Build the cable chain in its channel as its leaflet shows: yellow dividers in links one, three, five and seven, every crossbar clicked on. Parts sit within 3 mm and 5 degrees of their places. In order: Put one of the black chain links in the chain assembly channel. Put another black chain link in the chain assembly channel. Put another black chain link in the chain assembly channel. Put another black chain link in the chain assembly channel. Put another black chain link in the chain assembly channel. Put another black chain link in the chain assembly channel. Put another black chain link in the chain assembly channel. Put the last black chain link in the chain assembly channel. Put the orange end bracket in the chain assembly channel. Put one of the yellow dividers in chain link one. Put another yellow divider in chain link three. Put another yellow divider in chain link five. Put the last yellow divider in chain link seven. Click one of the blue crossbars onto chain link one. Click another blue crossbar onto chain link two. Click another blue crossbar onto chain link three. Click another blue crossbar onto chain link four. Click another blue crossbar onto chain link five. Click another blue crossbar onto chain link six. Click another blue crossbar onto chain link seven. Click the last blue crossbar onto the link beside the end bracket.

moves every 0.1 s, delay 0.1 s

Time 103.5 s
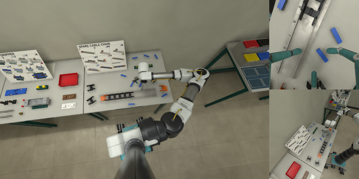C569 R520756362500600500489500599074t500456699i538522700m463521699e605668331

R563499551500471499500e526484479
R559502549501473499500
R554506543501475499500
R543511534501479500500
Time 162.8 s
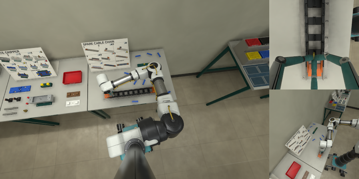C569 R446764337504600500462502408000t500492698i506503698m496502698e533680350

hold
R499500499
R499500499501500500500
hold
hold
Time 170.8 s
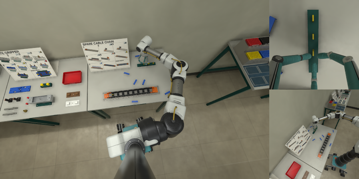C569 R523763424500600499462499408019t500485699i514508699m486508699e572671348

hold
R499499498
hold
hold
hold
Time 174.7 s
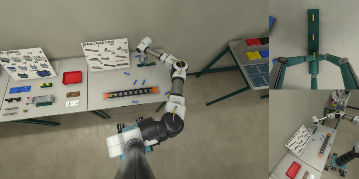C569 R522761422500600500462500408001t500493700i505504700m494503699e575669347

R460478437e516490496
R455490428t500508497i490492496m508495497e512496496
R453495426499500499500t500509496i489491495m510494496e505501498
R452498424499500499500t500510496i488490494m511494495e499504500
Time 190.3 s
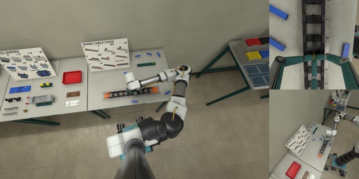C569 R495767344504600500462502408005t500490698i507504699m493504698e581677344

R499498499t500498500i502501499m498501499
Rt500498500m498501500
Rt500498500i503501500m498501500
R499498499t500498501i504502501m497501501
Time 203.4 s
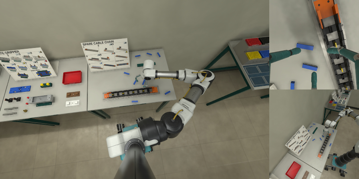C569 R517757368488599503432494427079t500453700i540523700m460523700e608668328

R498510523502512507500
R499513517502510506500
R499515510502508504500
R500515504501505503500
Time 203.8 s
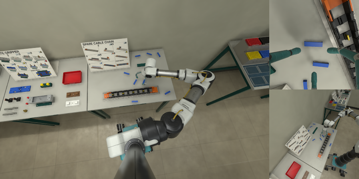C569 R516761375482598507424490436080t500453700i540523700m460523700e608669327

R499513501
R499511499
R499507499
hold
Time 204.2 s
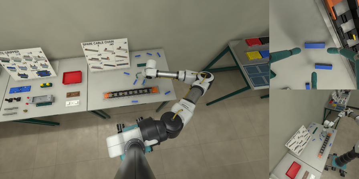C569 R516765375481598507423489437080t500453700i540523700m460523700e608671327

hold
hold
R501500496
R503501495
R504504495
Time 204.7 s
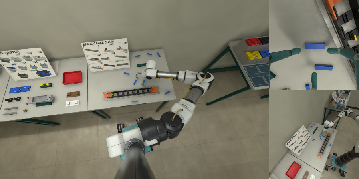C569 R517765375480598507423489437080t500453700i540523700m460523700e608671327

R503508497
R501511498
R500513499
R499510499
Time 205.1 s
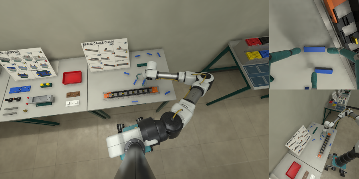C569 R517769374481598507423489437080t500453700i540523700m460523700e609672326

R499507499t500503500i497498500m503498500
Rt500503499i496498499m504498499
R499501498t500508498i490494498m510494498
Rt500502500i498499500m502499500
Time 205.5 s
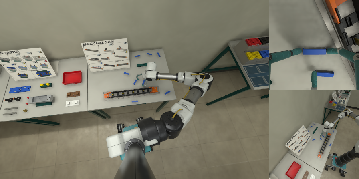C569 R517771375480598507423489437068t500458699i534520699m466520699e608673326

Rt500501501i499500501m500500501
Rt500499501i501500501m503498501
hold
Rm505497500
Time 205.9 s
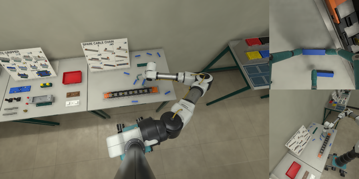C569 R517771374480598507423489437066t500458700i534520700m469518700e608673326

Rt500503499i496497499m503498499
Rt500509499i489493498m509495498
Rt500515498i483489496m515492496
Rt500515497i483488496m514492496
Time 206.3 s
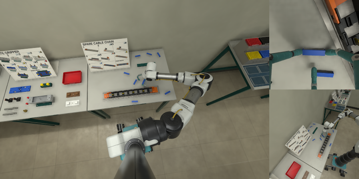C569 R517771374480598507423489437053t500461699i530521699m480512697e608673326

R499497499t500517497i483484495m511494497
R499488499i485481496
R498476498501503500500i487479496
R489462493500519500500i487478495m500499500
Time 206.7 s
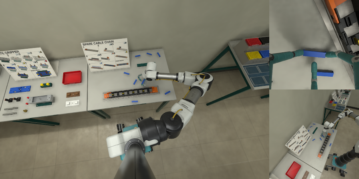C569 R517768374480598508423489438044t500463699i527523699m490506695e609672326

R478454486500538499500
R462459478500552499500
R449471471500559499500i487478495
R439484466500563500500
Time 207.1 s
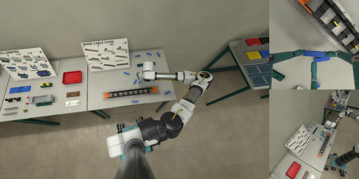C569 R508756370487598515403490478044t500463699i528523699m490505695e604673330

R434492464500566500500
R430495463500569500500i488478495
R428497462501571500500
R426498462501572500500e400531526
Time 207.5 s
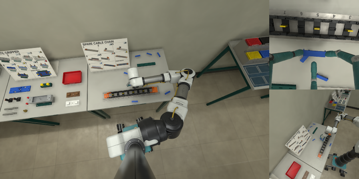C569 R489754359500598520413491548044t500463699i529522699m490505695e579684342

R426499461501572500500e399512523
R426499461501572500500e401484523
R428499462501571500500e404464520
R433502466501568500500i487477495e416470511
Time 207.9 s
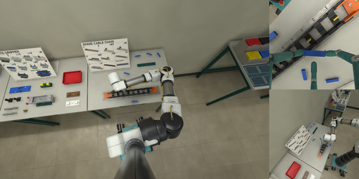C569 R467755347514598514471490595044t500463699i530522699m490505695e547684349

R441506470501562501500e431488500
R456513477500549501500
R473519485500533501500
R487519492500518501500
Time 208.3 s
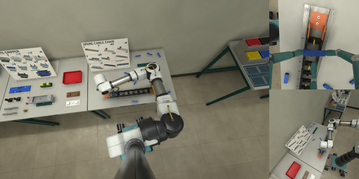C569 R453758338520598504529490595045t500462699i531521700m490505695e529682349

hold
hold
hold
hold
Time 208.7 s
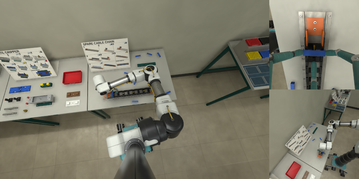C569 R452762338520598503535490593045t500462699i531521700m490505695e528684348

R500500499
R500502499
R499504499500499500500
R499506499
R499508499
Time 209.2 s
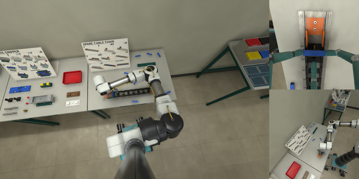C569 R452763338520598503535490593045t500462699i531521700m490505695e528685348

R499508499
R499508499
R499507499
R499506499
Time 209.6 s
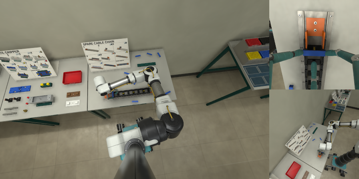C569 R451765338520598503534490593045t500462699i531521699m490505695e528686347

hold
hold
R500501499
R500498499
R500496499
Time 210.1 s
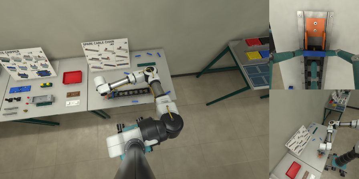C569 R451766338519598503534490593045t500462699i530521699m490505695e528687347

R499495499
R499495499
hold
hold
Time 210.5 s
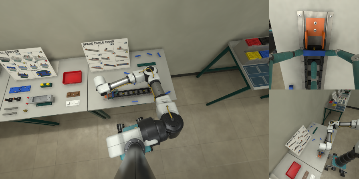C569 R451765338520598503534490593045t500462699i531521700m490505695e528686347

hold
hold
R500501499
R500502499t500512498i488487497
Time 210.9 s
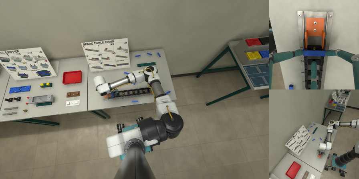C569 R451765338520598503534490593045t500462699i531521700m490505695e528686347

Rt500504499i497494499
R500501499t500499500i501500500
Rt500499500i501500500m499501500
Rt500498500i501500500m498501500
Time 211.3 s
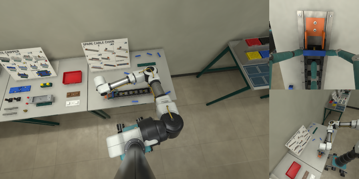C569 R452765338520598503534490593048t500461699i532522700m490505695e528687347

Rt500498500i502500500m497502500
Rt500494500i505502500m492505501
Rt500490501i510503500m480512504
Rt500493500i507502500m477514504
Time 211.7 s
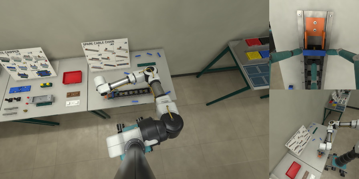C569 R452765338520598503534490593065t500453699i538524700m479512697e528687347

Rt500499500i503500500m482510503
Rt500503500i499499500m491505501
hold
Ri499499500
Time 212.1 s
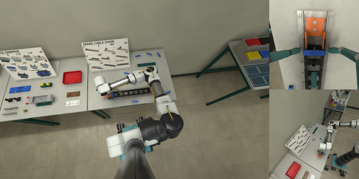C569 R452765338520598503534490593080t500454700i540524700m461522699e528687347

Rm499501500
R500497499
R502488500500502500500
R506477503500504500500
R522472513500509500500
R541473524500515499500e543484510
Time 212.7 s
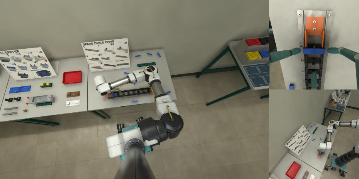C569 R453762338519598503537490593080t500454700i540524700m460523699e531685348

R559481535500519499500e560485509
R569488541500522499500
R573494544500523499500
R574497545500523499500
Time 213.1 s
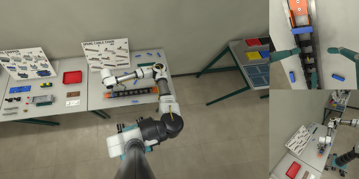C569 R470756349520598499554490583080t500454700i540524700m460523699e551681350

R574499544500523499500
R573502543500522499500e564492488
R566509539500521499500e554495487
R556517533500518499500e542499487
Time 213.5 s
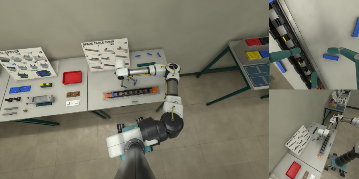C569 R493756363519598494573490567080t500454700i540524700m460523699e570679347

R537524522500513500500
R520526512501508500500
R507520504501504500500
hold
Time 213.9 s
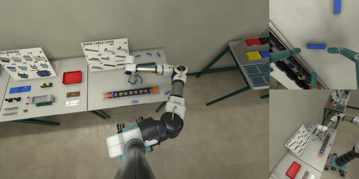C569 R504764370518598491582490556080t500454700i540524700m460523699e576681344

hold
hold
hold
R500503499
R500508499
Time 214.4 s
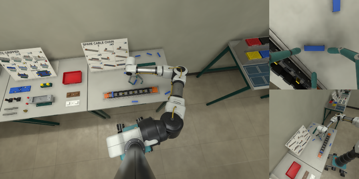C569 R505766371518598491583490556080t500454700i540524700m460523699e576682344

R500512499
R499513498
R499511498
R499507498t500503500i498498500m502499500
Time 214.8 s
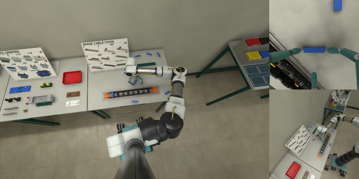C569 R505769371518598491583490555080t500454700i540524700m460523699e576684344

R499504499i497498500m503498500
Rt500508499i491494499m510494499
Rt500501500i498499500m501499500
Rt500506499i493496499m507496499
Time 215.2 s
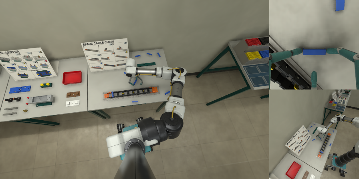C569 R505771371518598491583490556067t500459699i535520699m467519699e575684344

Rt500512498i487492497m512493498
Rt500515497i482489496m517490496
R500498499t500513498i485488496
Rt500516498i484483496m508495498
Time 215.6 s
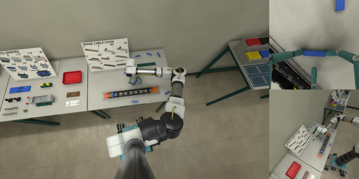C569 R505771371518598491583490556052t500463698i529523699m481511696e575684344

Ri487481496m504498500
Rt500515498i487480496
hold
R499497498i488479496
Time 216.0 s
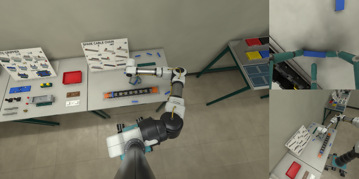C569 R505771371518598491583490556047t500464699i529523699m486508695e576684344

R499488498
R498477497
R490462492500494500500
R480454484500488500500e492481509
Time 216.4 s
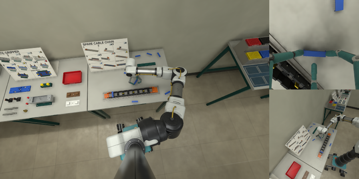C569 R505767370518598491582490556047t500464699i530522699m486508695e576682344

R464459472500481500500e479484512
R450470461500478499500e465490514
R440484454500476499500
R436492450500476500500i487479496
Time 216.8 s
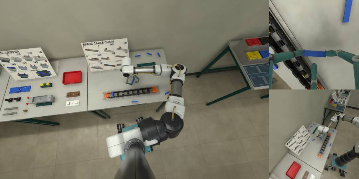C569 R494756362520598495570490570047t500464699i530522699m486508695e566678348

R435497450500476500500
R437500450499477500500e441501507
R442505454499478500500e443491507
R450509461500481501500e452492504
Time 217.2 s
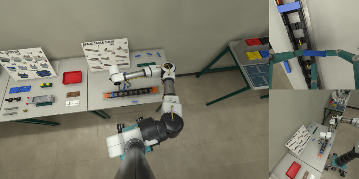C569 R474755347521598500550490586048t500464699i531522699m486508695e548679351

R466517472500486501500
R481520483500492501500
R492517492
hold
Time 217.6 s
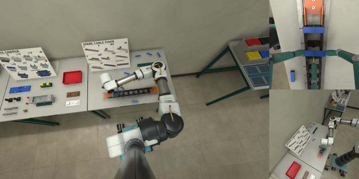C569 R464760339520598503536490593048t500464699i531522699m486508695e540680351

Ri486478495
R499500499
hold
hold
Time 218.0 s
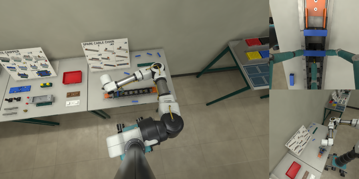C569 R464762339520598503536490593048t500463699i532521699m486508695e540680350

R499501499500499500500
R499503500
R499506499
R499508499
R499509499
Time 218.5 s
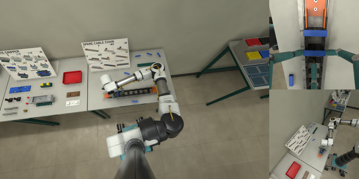C569 R464763339520598503535490593048t500463699i532521699m486508695e539681350

R499508499
R499507499
R499505499
R500504499
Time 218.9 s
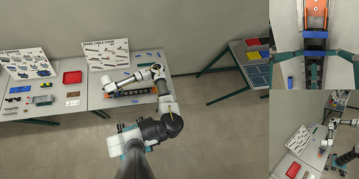C569 R463765339520598503535490593048t500463699i532521699m486508695e539683350

hold
R500501499
R499498499
R499496499
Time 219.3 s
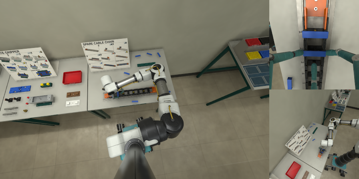C569 R463766339519598503535490593048t500463699i532521699m486508695e539683350

R499495499
R499495499
hold
hold
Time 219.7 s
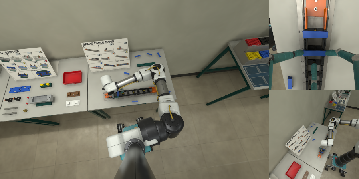C569 R463765339520598503535490593048t500463699i532521699m486508695e539682350

hold
hold
hold
R500500499
R501502499t500512498i488487497
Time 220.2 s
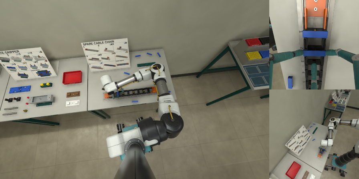C569 R463765339520598503535490593048t500463699i532521699m486508695e539682350

Rt500504499i496495499
R501502499t500499500i501500500
Rt500498500m499501500
Rt500498500i502500500m498501500
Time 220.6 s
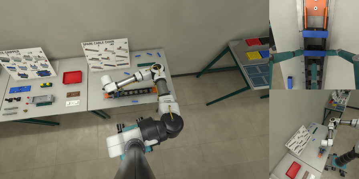C569 R464765339520598503535490593050t500461699i533522699m486508695e540683350

Rt500498500i502500500m497502500
Rt500495500i505502500m492504501
Rt500491500i509503500m482511503
Rt500494500i506502500m480511503
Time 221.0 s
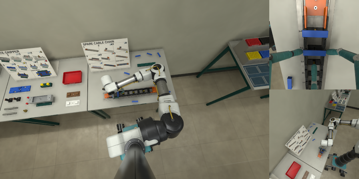C569 R464766339520598503535490593061t500457699i537524699m479512696e540683350

Rt500499500i502500500m485508502
Ri499498500m493504501
hold
Ri499499500
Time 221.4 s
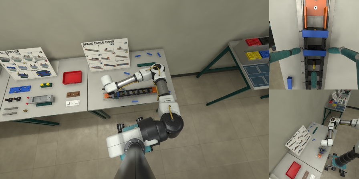C569 R464766339520598503535490593080t500454699i541523699m461523699e540683350

Rm499501500
R499496499500499500500
R500487501500497500500
R501476506500492500500
R507471525501483500500
R513473545500474499500e519470508
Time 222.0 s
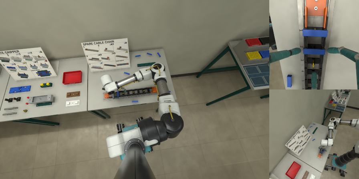C569 R464761341519598504531490595080t500454699i541523700m460523699e541679351

R519481565500467499500
R522489576500463499500
R523495581501461500500
R524497583501460500500
